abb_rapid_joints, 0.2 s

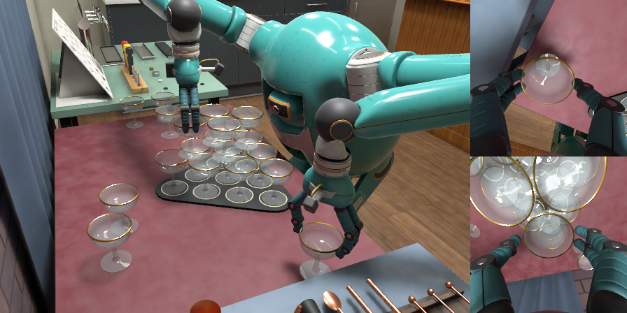R joints 143 49 -87 106 115 -83 19, 433 -6 920, 0 0 -100, 40 92 0, 86, tips 0 -54 145, 12 49 147, -12 49 147. L joints 113 117 -88 131 -80 76 -33, 367 387 812, 0 0 -100, 33 -94 0, 74, tips 0 46 146, 12 -45 147, -12 -45 147. Torso joints 328. Base. Camera 803 760 1290, -48 -73 -49, -84 54 1
T_ROB_R: MoveAbsJ [143.3,48.9,-87.5,106.0,114.5,-83.4,18.8], vmax, fine, tool0;
T_ROB_R: g_MoveTo 85.8;
T_ROB_R: Set_thumb [0.0,-54.0,145.2];
T_ROB_R: Set_index [11.5,48.8,146.5];
T_ROB_R: Set_middle [-11.5,48.8,146.6];
T_ROB_L: MoveAbsJ [113.2,116.9,-88.2,131.1,-80.3,76.2,-32.6], vmax, fine, tool0;
T_ROB_L: g_MoveTo 74.3;
T_ROB_L: Set_thumb [0.0,46.1,145.5];
T_ROB_L: Set_index [11.5,-45.3,146.8];
T_ROB_L: Set_middle [-11.5,-45.4,146.7];
Set_torso [327.8];
Set_base [0.0,0.0,0.0];

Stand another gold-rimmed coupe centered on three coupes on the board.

T_ROB_R: MoveAbsJ [145.5,50.9,-87.2,106.4,116.7,-84.8,17.7], vmax, fine, tool0;
T_ROB_R: g_MoveTo 92.2;
T_ROB_R: Set_thumb [0.0,-55.4,145.2];
T_ROB_R: Set_index [11.5,53.4,146.6];
T_ROB_R: Set_middle [-11.5,53.4,146.6];
T_ROB_L: MoveAbsJ [113.5,117.1,-87.9,131.1,-80.0,76.7,-32.6], vmax, fine, tool0;
T_ROB_L: g_MoveTo 57.4;
T_ROB_L: Set_thumb [0.0,37.8,145.1];
T_ROB_L: Set_index [11.5,-37.0,146.3];
T_ROB_L: Set_middle [-11.5,-37.2,146.2];
